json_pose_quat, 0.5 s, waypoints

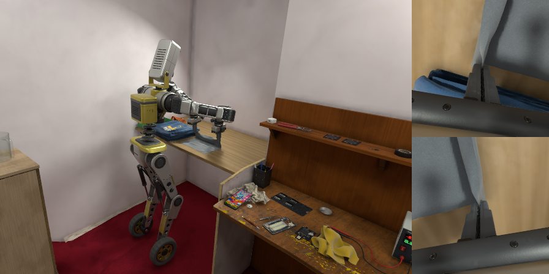R 439 -193 895, 14 3 -99, 99 9 14, 2. L 420 72 894, 14 -1 -99, -99 -10 -14, 2. Base. Camera -772 -1416 1492, 63 71 -32, 76 -65 6
{"right": {"position": [0.439, -0.193, 0.895], "rotation": [0.039, 0.670, 0.739, 0.058], "gripper": 0.002}, "left": {"position": [0.420, 0.072, 0.894], "rotation": [0.042, -0.738, 0.671, -0.054], "gripper": 0.002}, "base": [0.000, 0.000, 0.000]}

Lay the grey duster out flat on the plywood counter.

{"right": {"position": [0.353, -0.203, 0.894], "rotation": [0.076, 0.666, 0.734, 0.106]}, "left": {"position": [0.334, 0.063, 0.893], "rotation": [0.084, -0.734, 0.667, -0.099], "gripper": 0.000}}
